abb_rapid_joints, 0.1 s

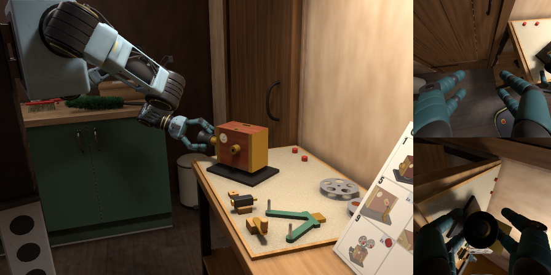R joints 55 -4 -106 70 7 -113 107, 488 -57 90, 68 -63 -37, 50 3 87, 64, tips 19 -40 131, 19 40 131, -19 24 132, -19 -26 132. L joints 11 42 -12 121 44 -75 97, 521 222 208, 58 -28 -76, -42 -91 1, 57, tips 19 37 131, 19 -37 131, -19 -37 131, -19 37 131. Torso joints 825. Base. Camera -81 -1028 456, 48 82 -31, 85 -52 -5
T_ROB_R: MoveAbsJ [55.1,-3.7,-106.4,70.1,7.0,-112.9,106.9], vmax, fine, tool0;
T_ROB_R: g_MoveTo 63.9;
T_ROB_R: Set_thumb [18.7,-39.9,131.1];
T_ROB_R: Set_index [18.6,40.2,131.2];
T_ROB_R: Set_middle [-18.6,24.5,131.9];
T_ROB_R: Set_ring [-18.6,-26.2,132.3];
T_ROB_L: MoveAbsJ [11.4,41.6,-12.1,121.2,44.3,-75.3,96.5], vmax, fine, tool0;
T_ROB_L: g_MoveTo 57.5;
T_ROB_L: Set_thumb [18.6,37.0,131.1];
T_ROB_L: Set_index [18.6,-36.7,131.2];
T_ROB_L: Set_middle [-18.6,-37.4,130.9];
T_ROB_L: Set_ring [-18.6,36.7,131.3];
Set_torso [825.3];
Set_base [0.0,0.0,0.0];

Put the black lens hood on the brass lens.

T_ROB_R: MoveAbsJ [54.7,-4.7,-107.7,68.4,6.4,-113.7,106.3], vmax, fine, tool0;
T_ROB_R: g_MoveTo 64.2;
T_ROB_R: Set_thumb [18.7,-40.3,131.0];
T_ROB_R: Set_index [18.6,40.0,130.5];
T_ROB_R: Set_middle [-18.6,11.3,128.5];
T_ROB_R: Set_ring [-18.6,-12.2,128.4];
T_ROB_L: g_MoveTo 57.6;
T_ROB_L: Set_thumb [18.6,37.2,131.1];
T_ROB_L: Set_middle [-18.6,-37.7,131.2];
T_ROB_L: Set_ring [-18.6,36.6,131.3];
